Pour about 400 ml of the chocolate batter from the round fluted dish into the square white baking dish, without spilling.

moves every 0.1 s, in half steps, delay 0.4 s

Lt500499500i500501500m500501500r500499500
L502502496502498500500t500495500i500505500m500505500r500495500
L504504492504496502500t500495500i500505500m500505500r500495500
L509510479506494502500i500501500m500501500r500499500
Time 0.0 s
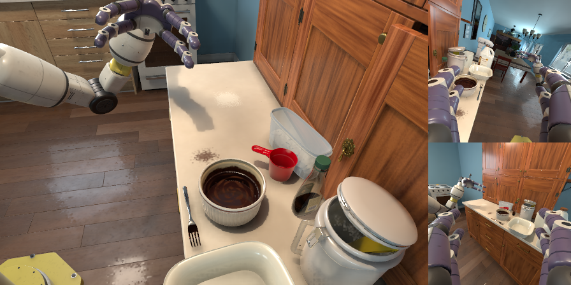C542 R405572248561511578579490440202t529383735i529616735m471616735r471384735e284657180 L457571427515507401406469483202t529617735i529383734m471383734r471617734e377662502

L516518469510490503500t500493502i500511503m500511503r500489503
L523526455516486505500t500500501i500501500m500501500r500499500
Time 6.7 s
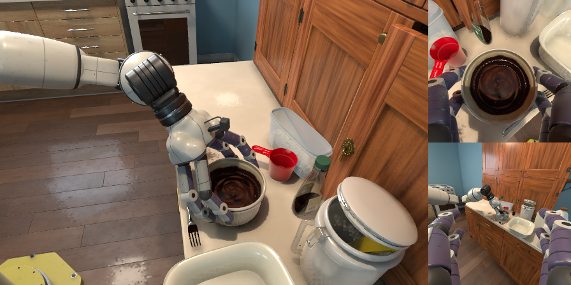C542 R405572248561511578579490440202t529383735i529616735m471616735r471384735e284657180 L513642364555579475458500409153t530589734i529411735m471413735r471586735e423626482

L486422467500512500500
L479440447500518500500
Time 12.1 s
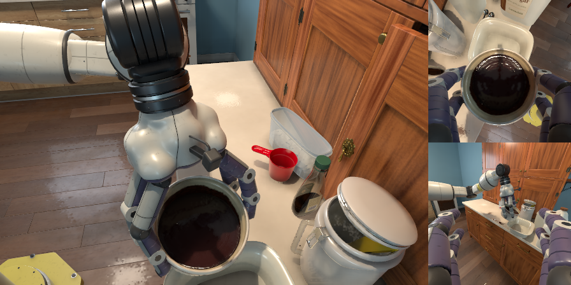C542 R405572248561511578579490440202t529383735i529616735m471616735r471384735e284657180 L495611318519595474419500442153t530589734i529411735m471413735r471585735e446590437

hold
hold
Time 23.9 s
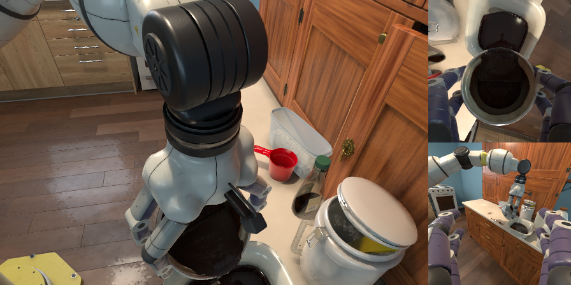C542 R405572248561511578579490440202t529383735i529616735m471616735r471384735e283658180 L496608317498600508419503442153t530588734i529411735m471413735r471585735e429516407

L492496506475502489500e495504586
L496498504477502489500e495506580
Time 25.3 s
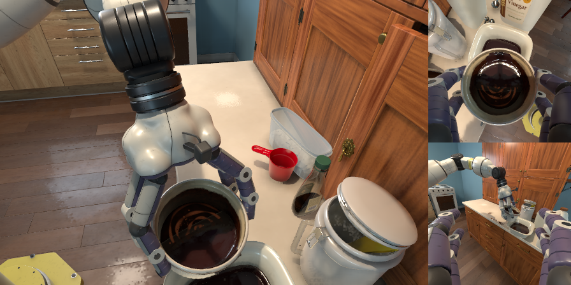C542 R405572248561511578579490440202t529383735i529616735m471616735r471384735e284657180 L495613318524591466419500442153t530588734i529411735m471413735r471585735e429519454

hold
hold
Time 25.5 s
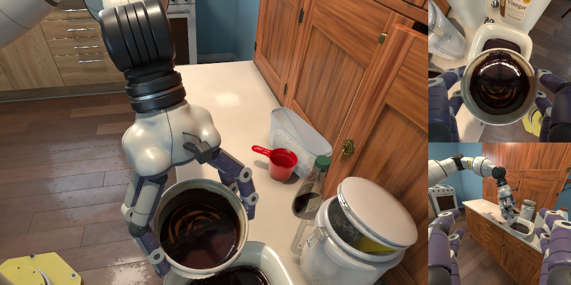C542 R405572248561511578579490440202t529383735i529616735m471616735r471384735e284657180 L495612318524591466419500442153t530588734i529411735m471413735r471585735e429519454

hold
hold
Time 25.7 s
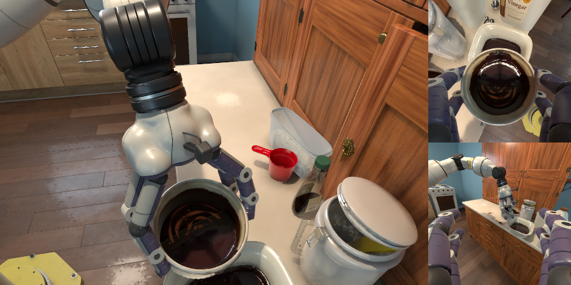C542 R405572248561511578579490440202t529383735i529616735m471616735r471384735e284657180 L495612318524591466419500442153t530588734i529411735m471413735r471585735e429519454

hold
hold
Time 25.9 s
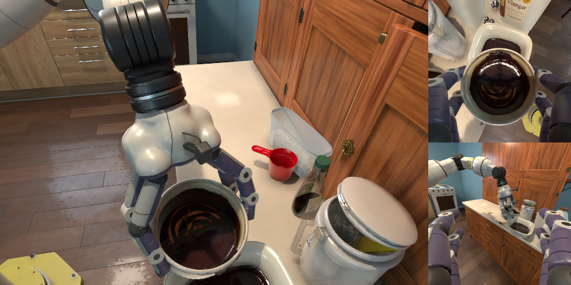C542 R405572248561511578579490440202t529383735i529616735m471616735r471384735e284657180 L495612318524591466419500442153t530588734i529411735m471413735r471585735e429519454

hold
hold
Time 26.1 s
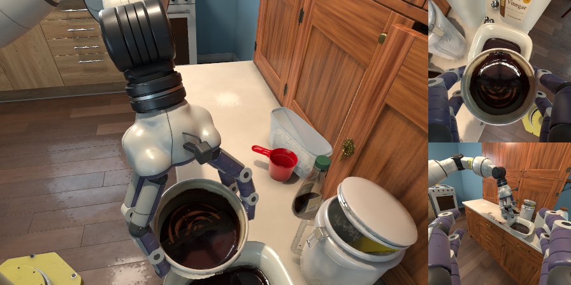C542 R405572248561511578579490440202t529383735i529616735m471616735r471384735e284657180 L495612318524591466419500442153t530588734i529411735m471413735r471585735e429519454

hold
hold
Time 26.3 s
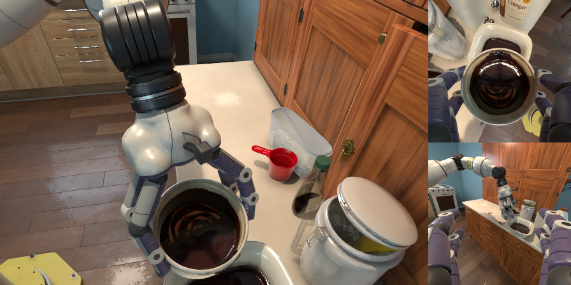C542 R405572248561511578579490440202t529383735i529616735m471616735r471384735e284657180 L495612318524591466419500442153t530588734i529411735m471413735r471585735e429519454

hold
hold
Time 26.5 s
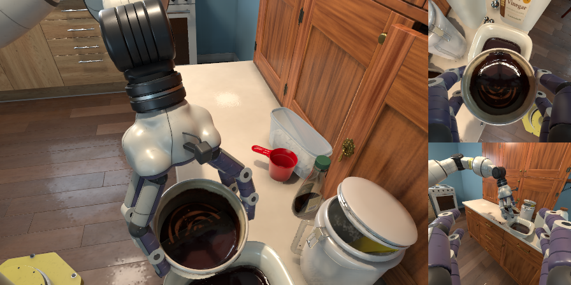C542 R405572248561511578579490440202t529383735i529616735m471616735r471384735e284657180 L495612318524591466419500442153t530588734i529411735m471413735r471585735e429519454

L502494508498500498500
L505494520
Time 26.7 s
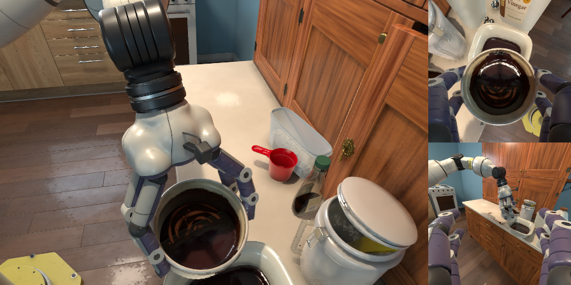C542 R405572248561511578579490440202t529383735i529616735m471616735r471384735e284657180 L495612318524591466419500442153t530588734i529411735m471413735r471585735e429519454

L512496537498496498500
L517498551498492498500e501532550
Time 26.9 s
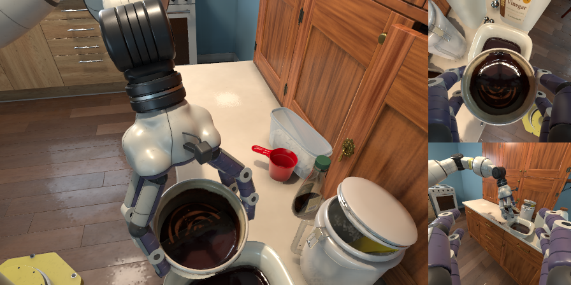C542 R405572248561511578579490440202t529383735i529616735m471616735r471384735e284657180 L495612318524591466419500442153t530588734i529411735m471413735r471585735e429519454

L520500563498486496500
L522502571496482494500
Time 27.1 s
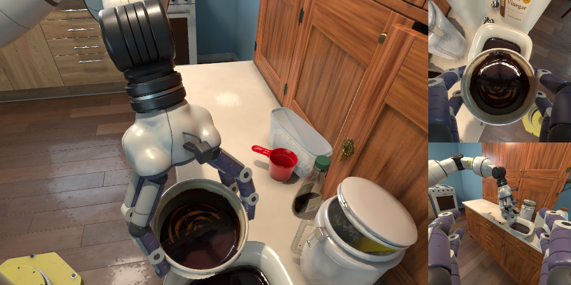C542 R405572248561511578579490440202t529383735i529616735m471616735r471384735e284657180 L495612318524591466419500442153t530589734i529411735m471413735r471585735e429519455

L522498567494478494500e490532567
L518498561494478494500e494538560
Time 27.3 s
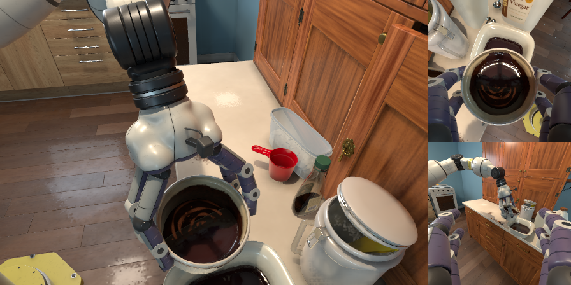C542 R405572248561511578579490440202t529383735i529616735m471616735r471384735e283657180 L496613321526590465419500441153t530589734i529411735m471413735r471585735e428520458

L519502559494476492500e487522551
L517500557494476492500
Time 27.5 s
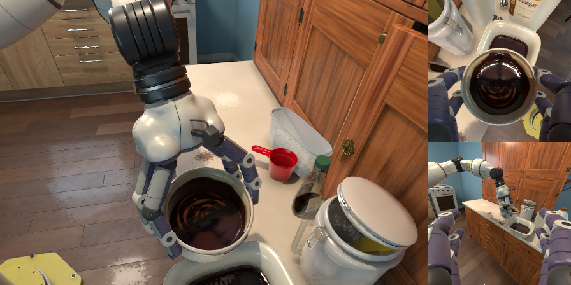C542 R405572248561511578579490440202t529383735i529616735m471616735r471384735e283658180 L499614328528590466422501437153t530588734i529411735m471413735r471585735e428524464

L515496555496478492500e491532545
L519500559496478492500
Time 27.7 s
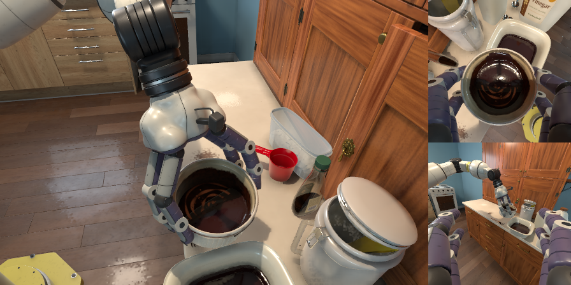C542 R405572248561511578579490440202t529383735i529616735m471616735r471384735e284658180 L501614335533588466427501431152t530588734i529411735m471413735r471585735e427527471

L522510563496476492500
L520514563494478492500
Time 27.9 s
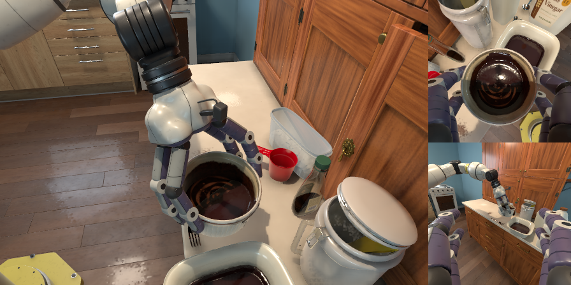C542 R405572248561511578579490440202t529383735i529616735m471616735r471384735e283657180 L504615342539586467434501425152t530588734i529410735m471413735r471585735e426530477

L515530553496482494500
L513550543498486496500e499542524
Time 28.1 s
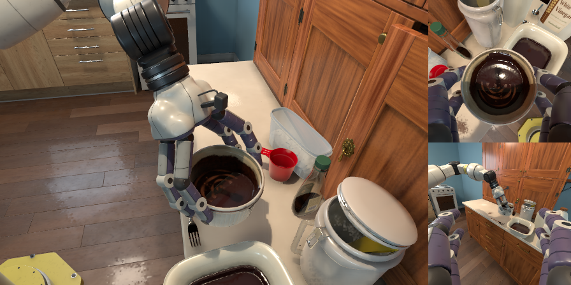C542 R405571248561511578579490440202t529383735i529616735m471616735r471384735e284657180 L506615347544584469441501419152t530588734i529411735m471413735r471585735e424533482

L507562524500492498500e509550512
L501560510e508538506
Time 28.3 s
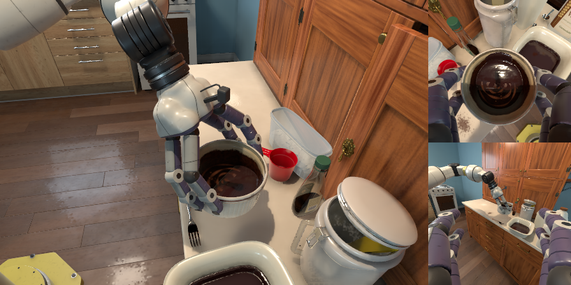C542 R405572248561511578579490440202t529383735i529616735m471616735r471384735e283657180 L509616354549582471448501414152t530588734i529410735m471413735r471585735e423536487

L498552502
L498540500
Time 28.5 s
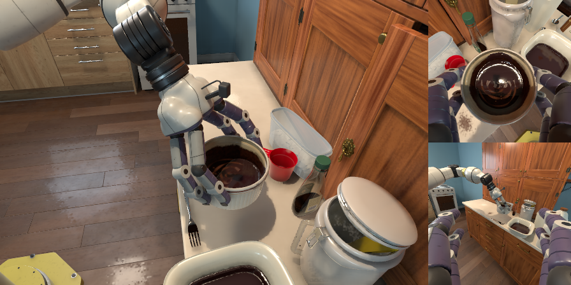C542 R405572248561511578579490440202t529383735i529616735m471616735r471384735e284657180 L511619360553580473455500411152t530588734i529411735m471413735r471585735e422539492

L496534500500500500500
L496526500
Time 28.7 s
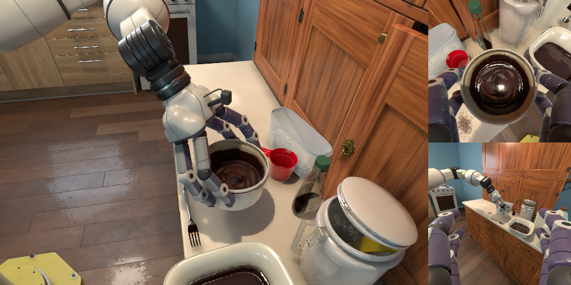C542 R405572248561511578579490440202t529383735i529616735m471616735r471384735e284657180 L513627363555580475458500409152t530588734i529410735m471413735r471585735e422545493

L496518500
L496512500
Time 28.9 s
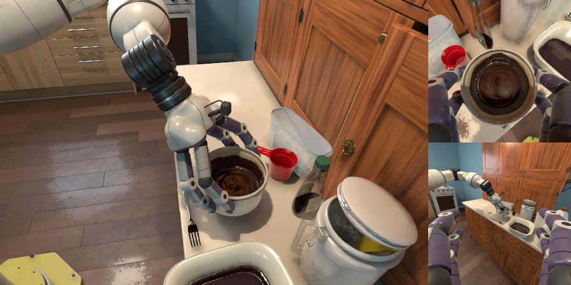C542 R405572248561511578579490440202t529383735i529616735m471616735r471384735e284657180 L513633364555580475458500409152t530588734i529410735m471413735r471585735e423548493

L496506500
L498502500
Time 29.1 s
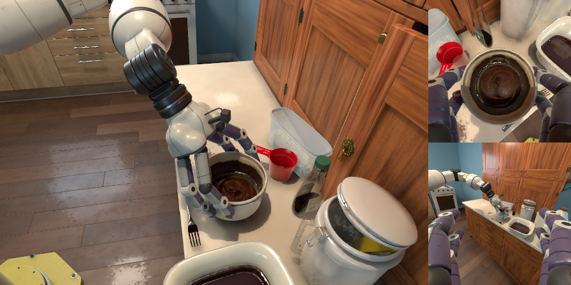C542 R405572248561511578579490440202t529383735i529616735m471616735r471384735e284657180 L513637364555580475459500409152t530588734i529410735m471413735r471585735e424549493

L498496500
hold
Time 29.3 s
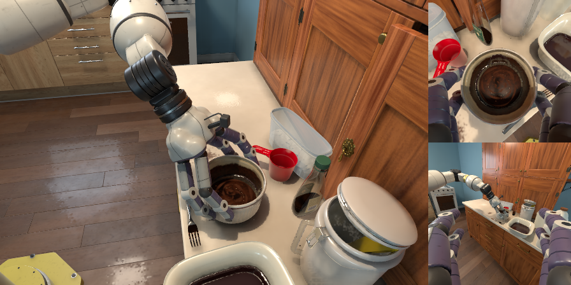C542 R405572248561511578579490440202t529383735i529616735m471616735r471384735e284657180 L513640364555580475459500409152t530588734i529411735m471413735r471585735e424551493

hold
hold
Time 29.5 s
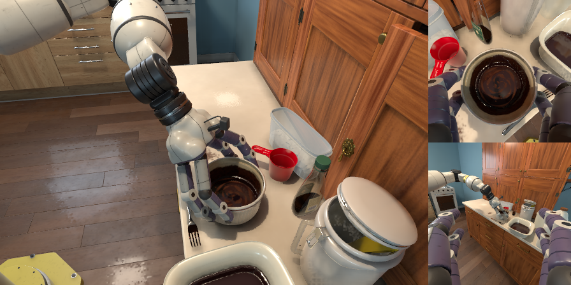C542 R405572248561511578579490440202t529383735i529616735m471616735r471384735e284657180 L513642364555580475458500409152t530588734i529410735m471413735r471585735e425551493

hold
hold
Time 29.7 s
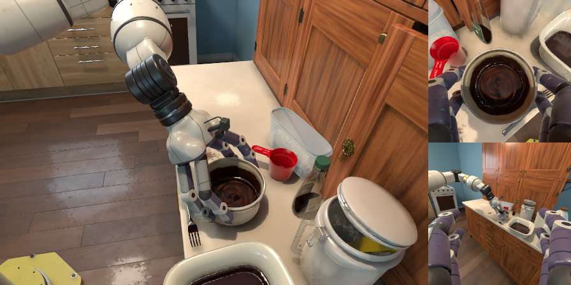C542 R405572248561511578579490440202t529383735i529616735m471616735r471384735e284657180 L513642364555580475458500409152t530588734i529410735m471413735r471585735e425551493

L500500500t500479501i500533501m500532500r500470500
Lt500496501i500506501m500505501r500495501
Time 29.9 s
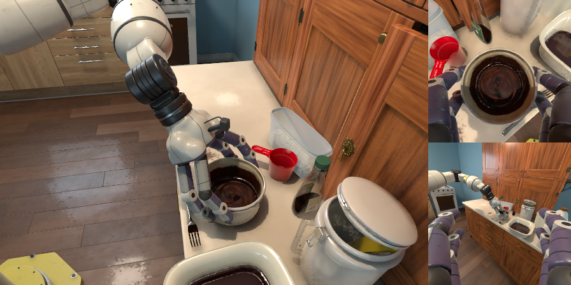C542 R405572248561511578579490440202t529383735i529616735m471616735r471384735e284657180 L513642364555580475458500409152t530588734i529410735m471413735r471585735e425551493

Lt500502500i500499500m500498500r500502500
Lt500503500i500497500m500497500r500504500
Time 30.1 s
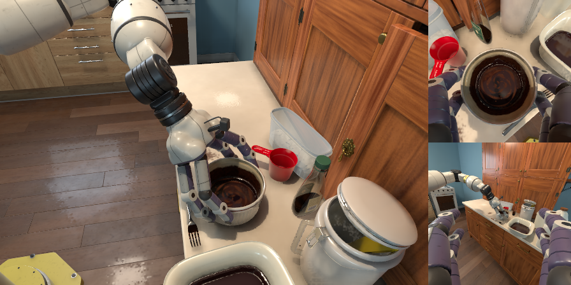C542 R405572248561511578579490440202t529383735i529616735m471616735r471384735e284657180 L513642364555580475458500409152t530588734i529410735m471413735r471585735e425551493

Lt500507500i500494500m500493500r500509500
Lt500508501i500492501m500491500r500512500
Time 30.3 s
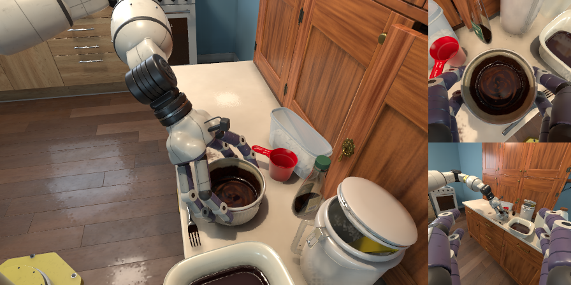C542 R405572248561511578579490440202t529383735i529616735m471616735r471384735e284657180 L513642364555580475458500409153t530589734i529410735m471413735r471585735e425551492

Lt500506500i500494500r500508499
Lt500501500i500499500m500497499r500503499
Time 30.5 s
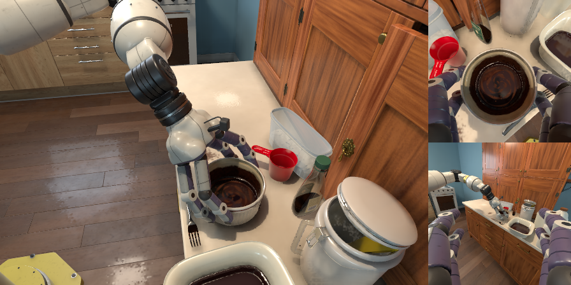C542 R405572248561511578579490440202t529383735i529616735m471616735r471384735e284657180 L513642364555580475458500409157t530591734i529408734m471411735r471587735e425551493

Li500502500
hold
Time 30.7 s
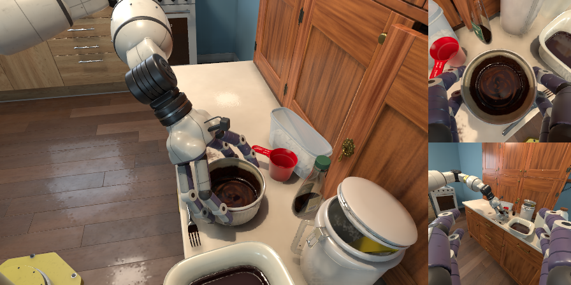C542 R405572248561511578579490440202t529383735i529616735m471616735r471384735e284657180 L513642364555580475458500409163t530594734i529405735m471408735r471591735e425551493

L498500502t500508500i500492500m500491500r500509500
L496494502t500511500i500489500m500489500r500511500
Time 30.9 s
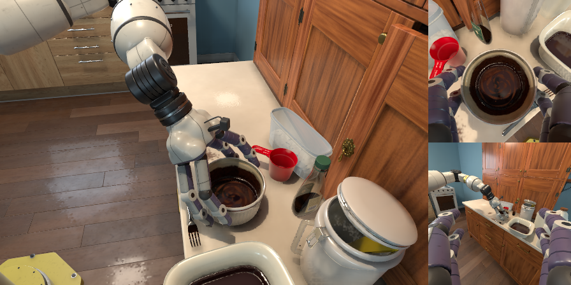C542 R405572248561511578579490440202t529383735i529616735m471616735r471384735e283657180 L513642364555580475458500409174t530599735i529400735m471402735r471598735e425551493

L490486505
L484476507e490486509
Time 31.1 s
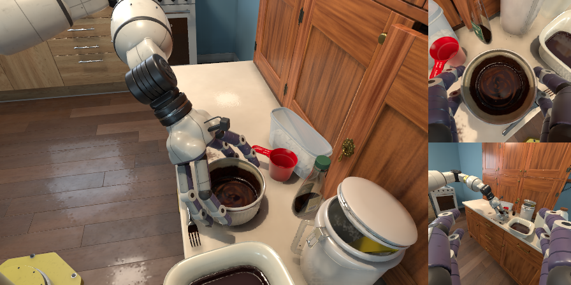C542 R405572248561511578579490440202t529383735i529616735m471616735r471384735e284657180 L513642364555580475458500409173t530599734i529401735m471402734r471598734e425551493

L477466509
L471454514
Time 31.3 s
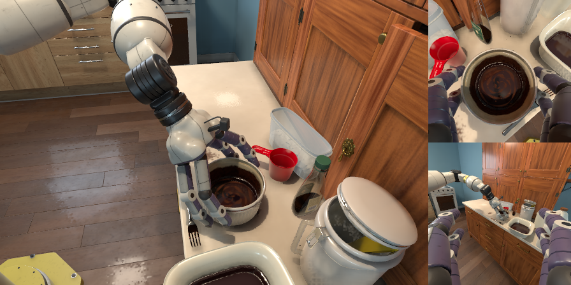C542 R405572248561511578579490440202t529383735i529616735m471616735r471384735e284657180 L512642364555580475458500409177t530601734i529399735m471399734r471601734e425551493

L465444516
L461434518
